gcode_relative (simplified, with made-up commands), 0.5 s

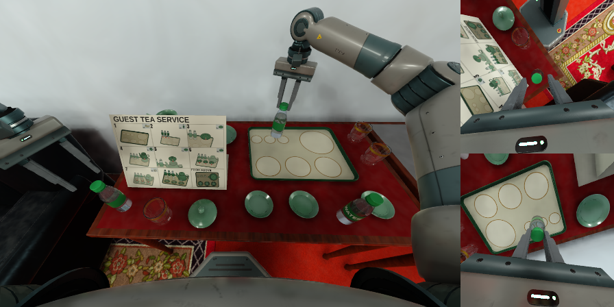R 690 -242 225, -1 0 -100, 49 87 -1, 32. L 361 403 217, -10 -18 -98, -87 50 0, 57. Base. Head 0 50. Camera 132 -25 590, 64 1 -77, 0 -100 -2

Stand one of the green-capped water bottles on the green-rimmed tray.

T1 G91 G1 X11.0 Y7.2 Z-14.2 A0.0 B0.0 C0.0 S26.2
T2 G91 G1 X-0.1 Y-0.3 Z0.2
